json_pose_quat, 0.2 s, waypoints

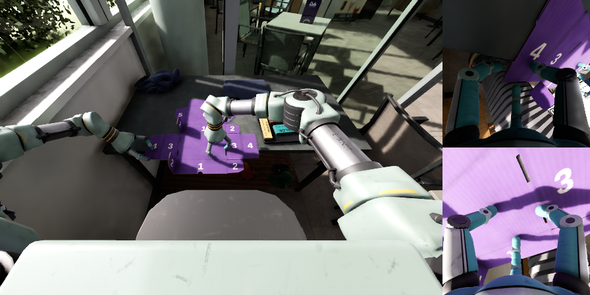R 512 27 817, 0 -1 -100, -86 -51 1, 75, tips 0 -45 147, 39 22 147, -40 23 146. L 478 355 811, -1 -54 -84, 86 -43 27, 52, tips 0 34 147, 30 -17 147, -29 -17 147. Base. Camera 96 2 1402, 58 0 -81, 0 -100 0
{"right": {"position": [0.512, 0.027, 0.817], "rotation": [0.004, 0.868, -0.497, 0.000], "gripper": 0.075, "thumb": [0.000, -0.045, 0.147], "index": [0.039, 0.022, 0.147], "middle": [-0.040, 0.023, 0.146]}, "left": {"position": [0.478, 0.355, 0.811], "rotation": [0.245, 0.832, 0.477, -0.143], "gripper": 0.052, "thumb": [0.000, 0.034, 0.147], "index": [0.030, -0.017, 0.147], "middle": [-0.029, -0.017, 0.147]}, "base": [0.000, 0.000, 0.000]}

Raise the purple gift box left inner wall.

{"right": {"position": [0.512, 0.027, 0.808], "rotation": [0.000, 0.868, -0.496, -0.002], "gripper": 0.071, "thumb": [0.000, -0.044, 0.147], "index": [0.037, 0.017, 0.148], "middle": [-0.041, 0.023, 0.147]}, "left": {"position": [0.479, 0.332, 0.823], "rotation": [0.278, 0.821, 0.471, -0.163], "thumb": [0.000, 0.033, 0.147], "middle": [-0.030, -0.016, 0.147]}}
